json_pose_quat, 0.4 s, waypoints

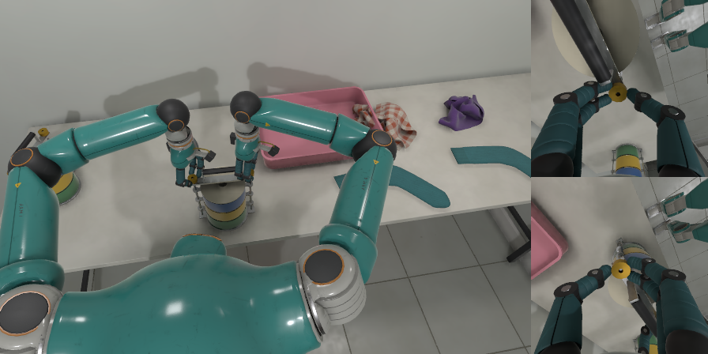R 437 -145 208, -1 0 -100, -88 47 1, 21, tips 0 -19 146, 12 19 146, -12 18 146. L 436 14 209, 1 -1 -100, -88 47 -1, 19, tips 0 18 145, 12 -18 146, -12 -18 146. Base. Camera -156 -99 987, 58 -9 -81, -15 -99 0
{"right": {"position": [0.437, -0.145, 0.208], "rotation": [0.003, 0.515, -0.857, -0.001], "gripper": 0.021, "thumb": [0.000, -0.019, 0.146], "index": [0.012, 0.019, 0.146], "middle": [-0.012, 0.018, 0.146]}, "left": {"position": [0.436, 0.014, 0.209], "rotation": [0.000, -0.517, 0.856, -0.007], "gripper": 0.019, "thumb": [0.000, 0.018, 0.145], "index": [0.012, -0.018, 0.146], "middle": [-0.012, -0.018, 0.146]}, "base": [0.000, 0.000, 0.000]}

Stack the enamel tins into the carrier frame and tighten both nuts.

{"right": {"position": [0.437, -0.143, 0.208], "rotation": [0.004, 0.776, -0.631, 0.000], "gripper": 0.025, "thumb": [0.000, -0.021, 0.146], "index": [0.012, 0.021, 0.146], "middle": [-0.012, 0.021, 0.146]}, "left": {"position": [0.436, 0.012, 0.209], "rotation": [-0.003, -0.778, 0.629, -0.007], "gripper": 0.021, "thumb": [0.000, 0.019, 0.145], "index": [0.012, -0.020, 0.146], "middle": [-0.012, -0.020, 0.146]}}
